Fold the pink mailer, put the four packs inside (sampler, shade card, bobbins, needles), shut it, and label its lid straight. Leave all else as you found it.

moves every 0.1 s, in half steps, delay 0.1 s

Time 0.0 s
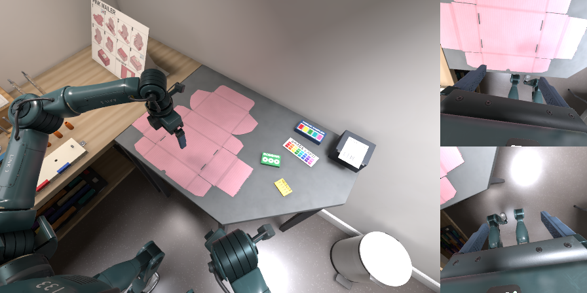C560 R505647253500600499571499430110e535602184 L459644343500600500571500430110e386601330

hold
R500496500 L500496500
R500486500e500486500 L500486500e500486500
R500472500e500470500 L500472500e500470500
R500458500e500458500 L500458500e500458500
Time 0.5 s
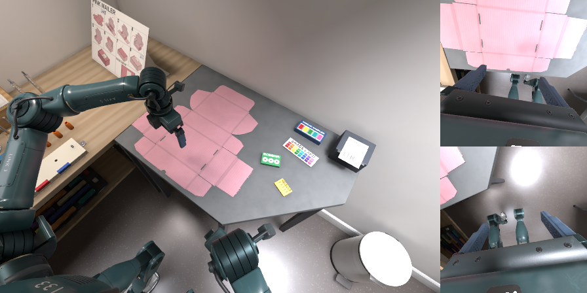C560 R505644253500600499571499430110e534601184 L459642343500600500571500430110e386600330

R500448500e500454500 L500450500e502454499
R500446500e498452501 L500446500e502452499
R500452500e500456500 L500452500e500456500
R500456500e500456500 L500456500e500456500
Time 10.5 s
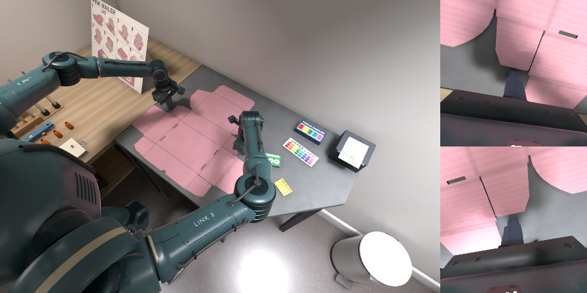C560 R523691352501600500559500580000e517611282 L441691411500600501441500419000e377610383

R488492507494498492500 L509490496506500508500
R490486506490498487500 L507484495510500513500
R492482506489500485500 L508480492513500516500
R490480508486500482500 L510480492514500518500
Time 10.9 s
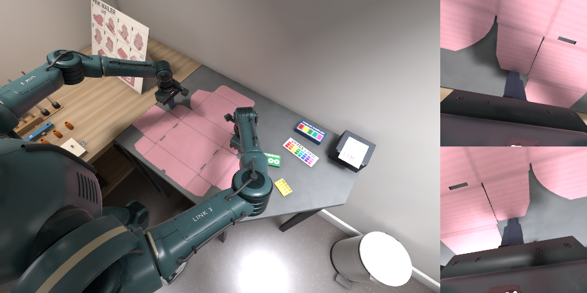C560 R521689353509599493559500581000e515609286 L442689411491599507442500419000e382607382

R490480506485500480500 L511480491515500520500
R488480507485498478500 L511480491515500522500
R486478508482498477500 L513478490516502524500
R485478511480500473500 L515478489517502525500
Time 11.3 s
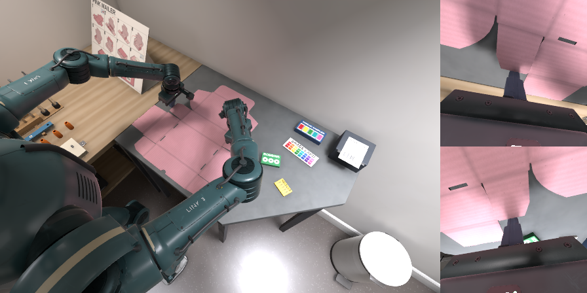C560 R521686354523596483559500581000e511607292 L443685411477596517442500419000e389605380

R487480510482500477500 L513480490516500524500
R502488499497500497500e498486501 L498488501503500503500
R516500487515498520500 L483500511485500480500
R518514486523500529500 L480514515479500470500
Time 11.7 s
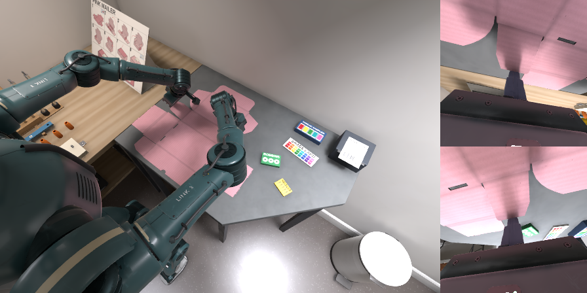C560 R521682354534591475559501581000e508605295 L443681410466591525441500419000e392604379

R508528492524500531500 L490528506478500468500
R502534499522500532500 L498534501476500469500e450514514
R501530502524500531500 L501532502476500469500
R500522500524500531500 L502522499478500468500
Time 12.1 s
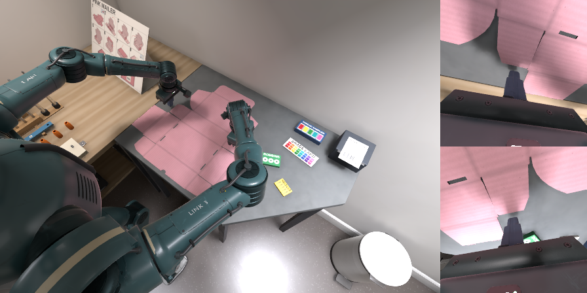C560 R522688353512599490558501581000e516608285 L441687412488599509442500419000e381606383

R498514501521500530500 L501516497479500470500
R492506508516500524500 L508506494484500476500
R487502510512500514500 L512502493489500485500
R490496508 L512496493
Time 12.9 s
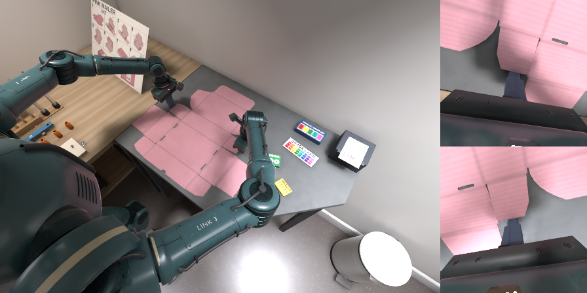C560 R521688354493600506559500581000e519611278 L443687411508600495442500419000e374609384

R476470516e500480511 L521470483
R475472517 L525472481
R473474518 L527474480
R466482523 L533480475
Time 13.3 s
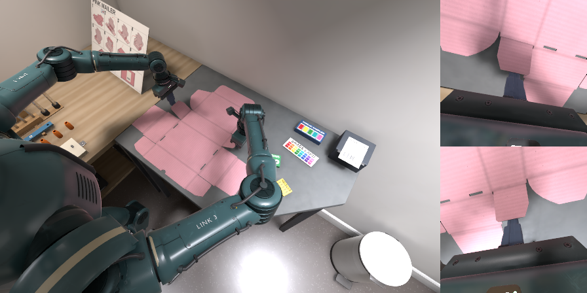C560 R517681357492600506559500581000e519607280 L447680408509599494442501419000e375606384

R460490529501500502500 L538488471497500499500e526488496
R454498534502500504500 L546498466497500497500
R451504538503500507500 L552504463495500493500
R449514538507500512500 L553516461494500490500
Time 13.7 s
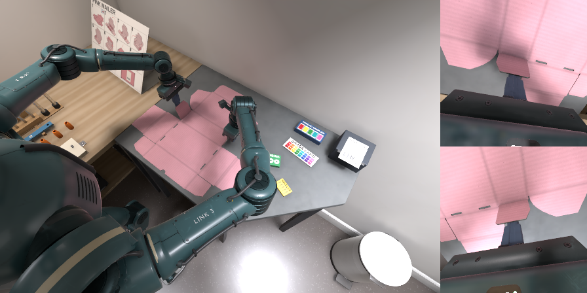C560 R508679363490599507559500581000e515608286 L455678401510599493442500419000e382605383

R450526536510500513500 L550526464490500487500
R458538530509500511500 L540538471490500487500
R470542521508500508500 L528542480494500490500
R486536512504500505500 L515536489
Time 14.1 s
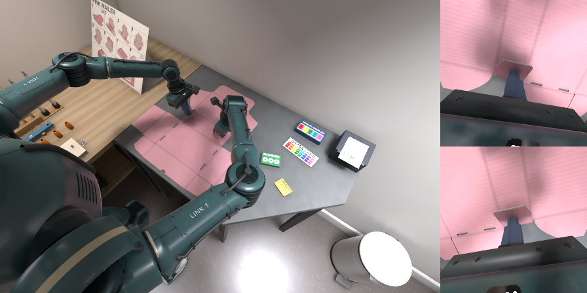C560 R500684369482598512559501581000e512612289 L464683395518598487441500419000e385610381

R495528504 L505526496
L500514500
hold
hold
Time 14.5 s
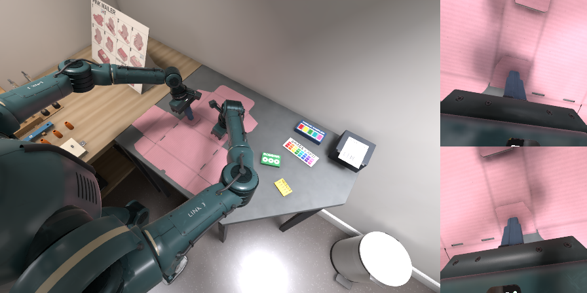C560 R497689371480597514559500581000e510615290 L466688394520597486442501419000e387613379

R503504497499500498500 L498502501
R510484492495500493500e509478501 L492482506505500507500
R520460485490500487500 L480458515510500513500
R535450475487500484500 L466450527511500517500
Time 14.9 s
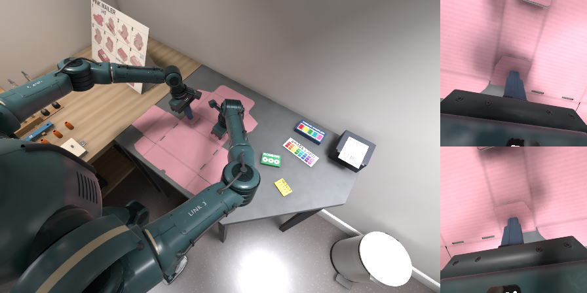C560 R499687370483598512559500581000e510614290 L465686394517598488442501419000e387612379

R548462463486500482500 L452462535512500519500e486462512
R559480458485500480500 L443482541513500521500e485468511
R557494459486500482500 L443494541514500518500e482478509
R535500475 L465500525509500511500
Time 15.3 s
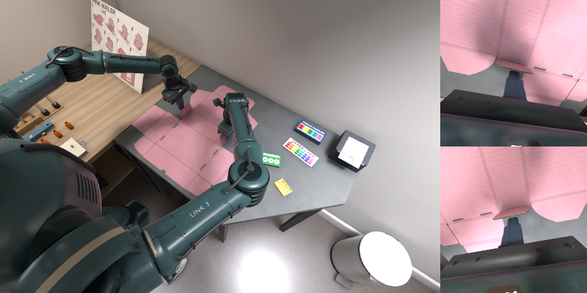C560 R509680362497600502559500581000e514606288 L455679402504600497442500419000e384605382

R511500491497500497500 L487500510
hold
R500500500 L500500500
hold
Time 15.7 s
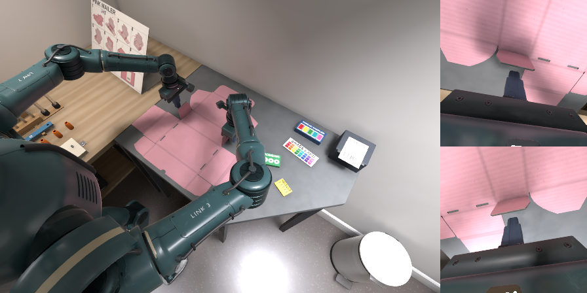C560 R512680360500600500559501581000e515605287 L452679404500600500442500419000e383604383

R500500500
R498502486 L487502495
R493506447 L452506479
R489510411 L419508462
R483510397 L407510454
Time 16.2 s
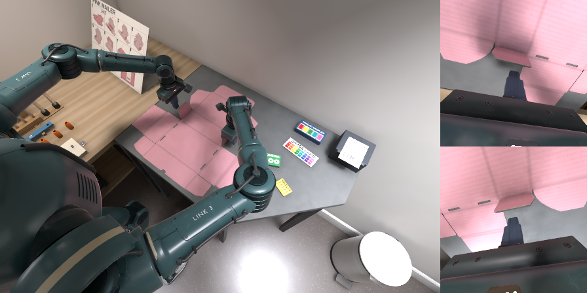C560 R511681353500600500559500581000e521605278 L445680401500600500442501419000e372603385

R478512399e537492418 L412512450e411488509
R472516406e529490428 L419516445
R464518409e521500431 L423518439
R456520410e515506437 L426520431
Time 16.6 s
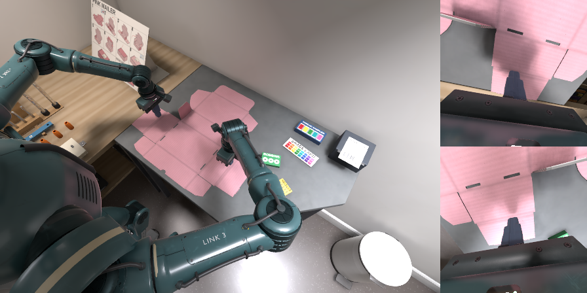C560 R507683335500600500559500581000e527604265 L429682392501600501442501419000e358601386

R452522414e511506443 L432522429
R453524418 L436524429
R462524434 L450526443
R476528462 L473526466
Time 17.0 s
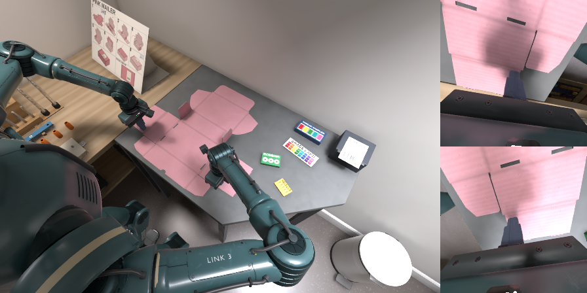C560 R498687316500600500559500581000e529605252 L414687377501600500442501419000e345603384

R488524492 L495524487
R490514506 L510514492
R486508512500500500500 L516506491
R481508517 L521506487
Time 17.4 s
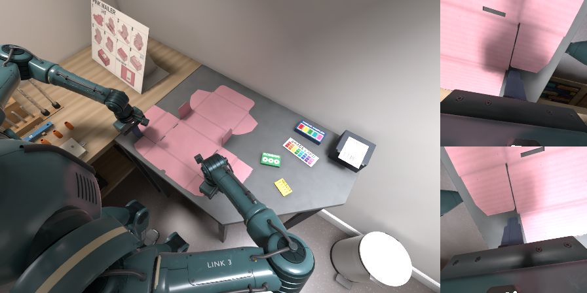C560 R495691311500600500559500581000e529607250 L411690372500600501442501419000e344605384

R481504517498498501500 L519502488500500500500
R484498513496498495500 L514496492502500506500
R490492508494500490500 L507490497506500510500
R492486508490500487500 L509484496510502513500
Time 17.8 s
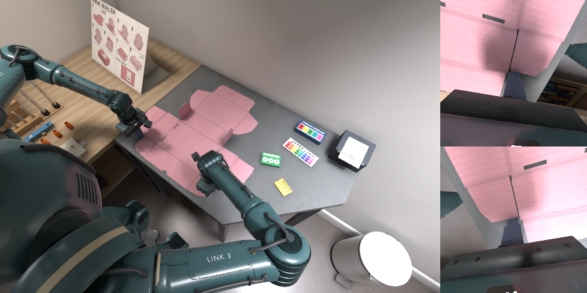C560 R492691313503600498559500581000e528608254 L413690370497600502442500419000e348605384

R492482508489498485500 L510480494513502516500
R490480508486498482500 L510480494514500518500
R490478508485500480500 L511480491515500520500
R489478511485500478500 L511478491515500522500
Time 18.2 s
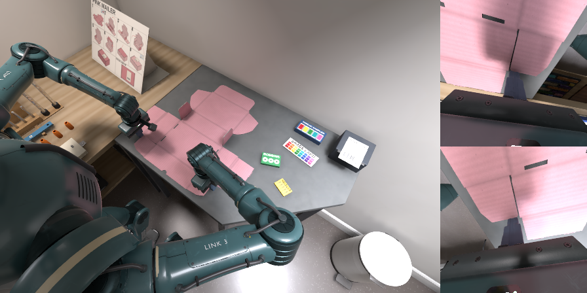C560 R492687313518597487559500581000e526607266 L413686370482597513442500419000e360604386

R487478512482498477500e471490572 L513478490516500524500
R486478512480498473500 L515478489517500525500
R490482508486500482500 L510482494511502517500
R507492497504500505500 L494492507496502495500
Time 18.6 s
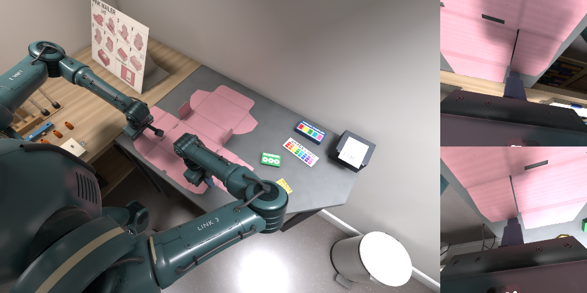C560 R491682314537589473559500581000e520605279 L414682370463589526442500419000e373603385

R517504489519500525500 L482504514484500476500
R514518488524500531500 L484518513478500468500
R505530496525500533500 L493530505476500469500e418504499
R502532499522500532500 L499532503476500469500e429504495
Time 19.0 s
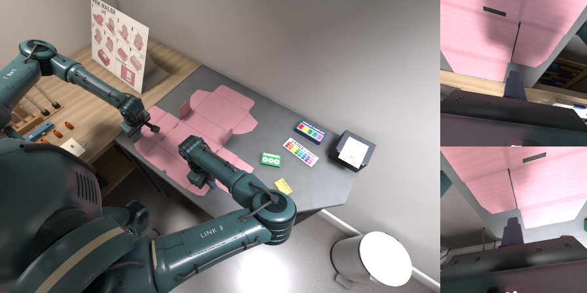C560 R493684312525595482559500581000e525605268 L412683371476595518441500419000e360602386

R500528500522500532500 L500528500476500469500
R498520501524500531500 L502522499478500468500
R495514504522500528500 L504514498481500471500
R490506508515500520500 L510506494485500480500
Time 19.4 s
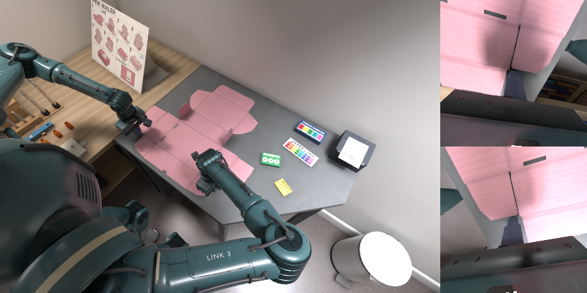C560 R493690312499600500559500581000e529607250 L412689371501600499442500419000e343604384

R489500509509500511500 L513498490491500489500
R490494508504500505500 L510492494
R490486508 L510486492
R487478510 L513478490
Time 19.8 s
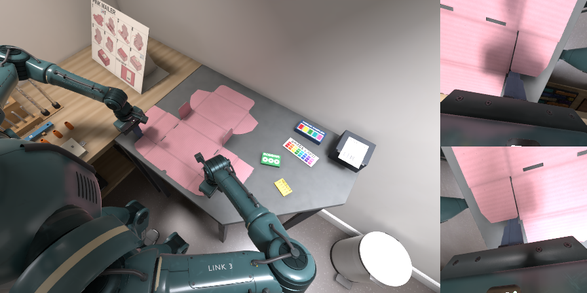C560 R492690313492600506559500581000e529607248 L413689371508600495442500419000e341604383

R483472511 L516474487
R478470515 L520470485498502496500
R475470517 L523470482
R475470517e500486522 L523470482
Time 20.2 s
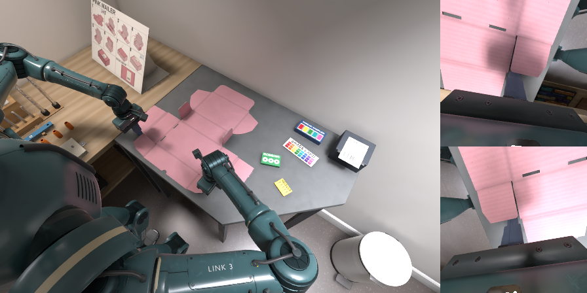C560 R491684314493600506559500581000e530606248 L415684369508600495441500419000e341603383

R473474520 L525474481
R467484525 L533482475
R460492529501500502500 L542492470497500499500
R454498534502500506500 L548500465497500497500e551504507
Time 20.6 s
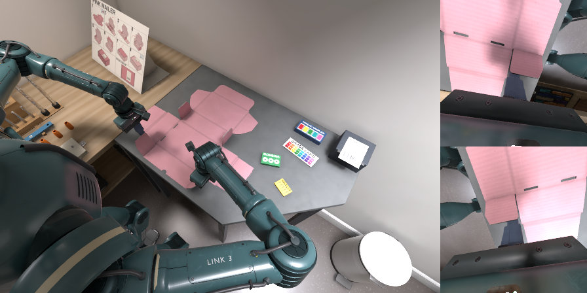C560 R484679319492599506559500581000e529605256 L422678364509599494441500419000e348602385

R449506538506500508500 L551508462494500492500e545506505
R447520539509500511500 L551518462493500488500e537520500
R454530534510500513500 L546530466490500487500e529530497
R464538528509500511500 L539538473491500489500
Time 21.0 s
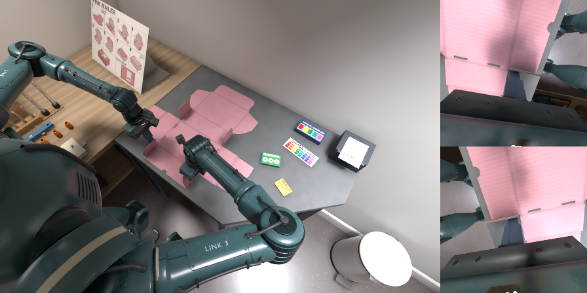C560 R474681326486599510559500581000e527607263 L431680358514599490441500419000e355604386

R477542518505500507500 L525542483494500492500
R488536507503500503500 L511534491
R496524502 L503524497
hold
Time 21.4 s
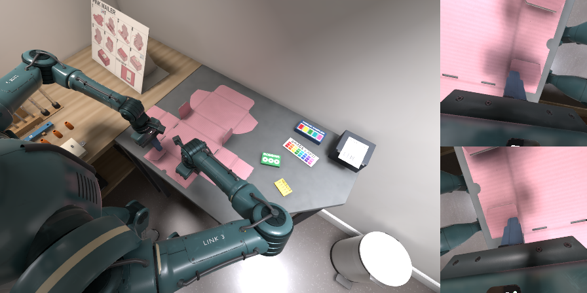C560 R468689330480597514559500581000e524613265 L437688353520597486441500419000e359610385

L498508501
hold
R503500497497500499500 L495498504501500502500
R510478492492500492500 L489476509504500509500
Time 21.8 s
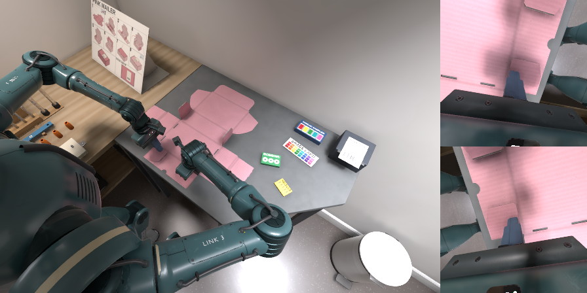C560 R469688330481597514559500581000e524613265 L437688354520597486441501419000e359610385

R523458482488500486500 L476456516509500516500
R538454471486500482500 L461452527513500516500
R551466462486500482500 L448468537514500518500
R559484458486500482500e514468477 L442486543515500520500
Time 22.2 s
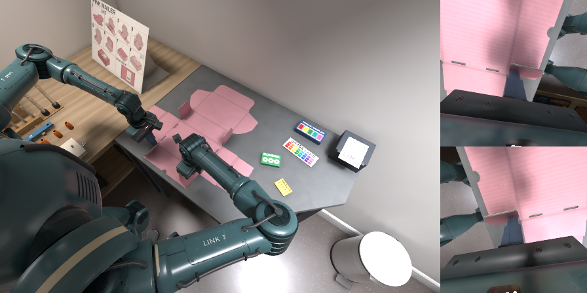C560 R476680325492600505559500581000e526607264 L429680359508600494441500419000e357604386

R552496463489500483500 L450496536511500517500
R528500480 L472500520506500510500
R508500492 L492500506
hold
